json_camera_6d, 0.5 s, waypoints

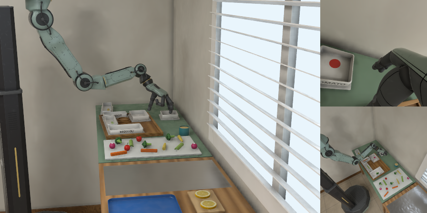R 0 17 2606, -1 97 24, 94 9 -33, 115, tips 20 -13 148, 31 120 151, 8 126 150, -14 48 79. Base. Camera 743, 0 -97 -25
{"arm": {"position": [0.000, 0.017, 2.606], "rotation": [0.339, -0.222, 0.914, 0.941, 0.088, -0.327], "gripper": 0.115, "thumb": [0.020, -0.013, 0.148], "index": [0.031, 0.120, 0.151], "middle": [0.008, 0.126, 0.150], "ring": [-0.014, 0.048, 0.079]}, "base": [0.000, 0.000, 0.000]}

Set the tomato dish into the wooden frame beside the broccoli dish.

{"arm": {"position": [0.055, 0.006, 2.702], "rotation": [-0.110, -0.248, 0.963, 0.994, -0.027, 0.107], "gripper": 0.115, "thumb": [0.020, -0.013, 0.148], "index": [0.031, 0.124, 0.149], "middle": [0.008, 0.125, 0.150], "ring": [-0.014, 0.048, 0.079]}, "base": [0.000, 0.000, 0.000]}
